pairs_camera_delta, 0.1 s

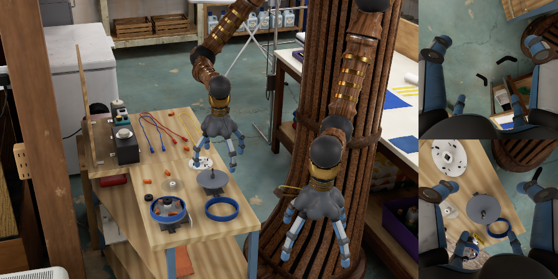R 38 64 1851, 1 87 49, 48 42 -77, 167, tips 0 -94 179, 92 0 179, 0 92 179, -92 0 179. L 293 276 1367, 1 87 49, -58 -40 71, 195, tips 0 110 179, 110 0 179, 0 -110 179, -110 0 179. Base. Camera 1089, -1 -87 -49

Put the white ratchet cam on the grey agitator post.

R: position x=-7 y=-4 z=+15 rotation rx=+0.1 ry=+3.1 rz=+1.7 grip=-14 thumb thumb_x=+0 thumb_y=+6 thumb_z=+0 index index_x=-11 index_y=+0 index_z=+0 middle middle_x=+0 middle_y=-11 middle_z=+0 ring ring_x=+11 ring_y=+0 ring_z=+0 | L: position x=+0 y=+0 z=+0 rotation rx=-0.1 ry=+0.0 rz=+0.0 | base forward=+0 left=+0 turn_left=+0.0
